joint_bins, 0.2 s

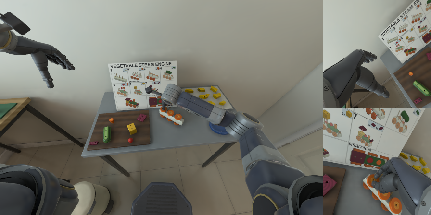R joints 16 67 -76 89 34 -86 80, 549 4 84, 0 18 -98, 98 -20 -4, 1, tips 15 36 124, 16 60 126, 6 44 74, -10 40 66, -21 39 60. L joints 73 95 -43 91 84 -102 16, 453 387 356, 0 0 -100, -100 0 0, 96, tips 15 12 123, 21 -106 124, 4 -106 125, -13 -107 122, -28 -104 102. Torso joints 578. Base. Camera 112 5 577, 66 2 -75, 3 -100 0

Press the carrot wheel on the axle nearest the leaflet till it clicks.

146 126 127 151 130 120 127 6 128 128 128 128 128 128 128 128 128 128 128 128 128 128 128 129 128 129 129 129 127 129 255 128 128 128 128 128 128 128 128 128 128 128 128 128 128 128 128 128 128 128
